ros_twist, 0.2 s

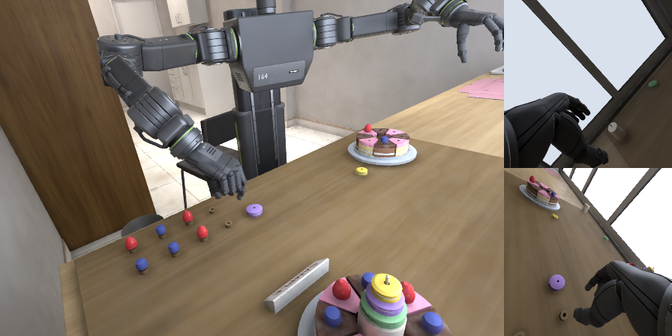R 551 -334 91, -5 5 -100, 60 80 0, 19, tips 12 17 104, 13 62 105, 5 36 62, -8 34 55, -18 33 50. L 543 330 271, 37 2 -93, -93 -5 -37, 60, tips 13 -3 105, 17 -76 105, 4 -75 105, -10 -76 102, -23 -77 91. Base. Camera 1001 -426 369, -85 28 -44, 36 93 -11

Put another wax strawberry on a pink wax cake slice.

right_twist: {linear: {x: 0.027, y: -0.170, z: -0.036}, angular: {x: -0.01, y: 0.00, z: -0.33}}
right_gripper: {position: 0.019}
right_thumb: {thumb_x: 0.000, thumb_y: 0.000, thumb_z: 0.000}
right_index: {index_x: 0.000, index_y: 0.000, index_z: 0.000}
right_middle: {middle_x: 0.000, middle_y: 0.000, middle_z: 0.000}
right_ring: {ring_x: 0.000, ring_y: 0.000, ring_z: 0.000}
right_little: {little_x: 0.000, little_y: 0.000, little_z: 0.000}
left_twist: {linear: {x: 0.000, y: 0.000, z: 0.000}, angular: {x: 0.00, y: 0.00, z: 0.00}}
left_gripper: {position: 0.060}
left_thumb: {thumb_x: 0.000, thumb_y: 0.000, thumb_z: 0.000}
left_index: {index_x: 0.000, index_y: 0.000, index_z: 0.000}
left_middle: {middle_x: 0.000, middle_y: 0.000, middle_z: 0.000}
left_ring: {ring_x: 0.000, ring_y: 0.000, ring_z: 0.000}
left_little: {little_x: 0.000, little_y: 0.000, little_z: 0.000}
cmd_vel: {linear: {x: 0.000, y: 0.000}, angular: {z: 0.00}}
